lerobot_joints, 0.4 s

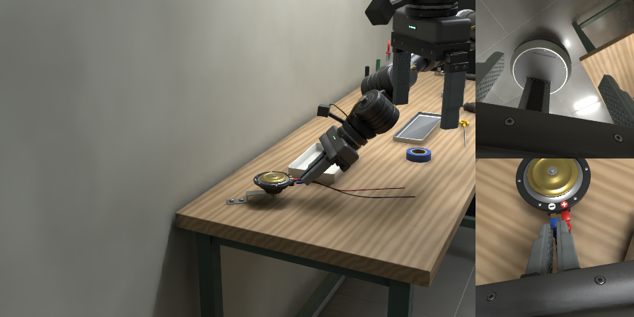R joints 10 69 -36 114 -22 -51 -91, 505 -491 53, 68 -20 -70, -17 -98 11, 7. L joints 135 -9 -132 85 -42 48 -172, 532 -5 348, 0 0 -100, 0 -100 0, 110. Torso joints 767. Camera 971 691 580, -24 -91 -35, -96 27 -3
{"right_j1.pos": 10.1, "right_j2.pos": 69.1, "right_j3.pos": -36.0, "right_j4.pos": 113.7, "right_j5.pos": -21.7, "right_j6.pos": -50.7, "right_j7.pos": -90.7, "right_grip.pos": 6, "left_j1.pos": 134.9, "left_j2.pos": -9.1, "left_j3.pos": -132.4, "left_j4.pos": 84.5, "left_j5.pos": -42.3, "left_j6.pos": 48.3, "left_j7.pos": -172.4, "left_grip.pos": 100, "t1.pos": 767.3}

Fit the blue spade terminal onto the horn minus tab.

{"right_j1.pos": 7.0, "right_j2.pos": 69.7, "right_j3.pos": -37.0, "right_j4.pos": 114.4, "right_j5.pos": -15.9, "right_j6.pos": -50.7, "right_j7.pos": -93.7, "right_grip.pos": 8, "left_j1.pos": 134.9, "left_j2.pos": -9.1, "left_j3.pos": -132.5, "left_j4.pos": 84.5, "left_j5.pos": -42.3, "left_j6.pos": 48.3, "left_j7.pos": -172.4, "left_grip.pos": 100, "t1.pos": 767.3}
